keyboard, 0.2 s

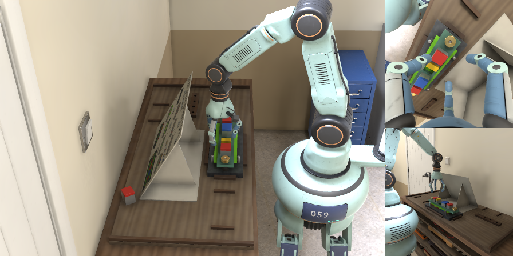R 65 1008 1435, 0 100 -1, -100 0 -3, 77, tips 0 -47 146, 40 23 147, -40 23 146. Base. Camera 1165, -2 56 83, 100 3 0

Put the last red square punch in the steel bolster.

> a9 r10 s41 q16 z8
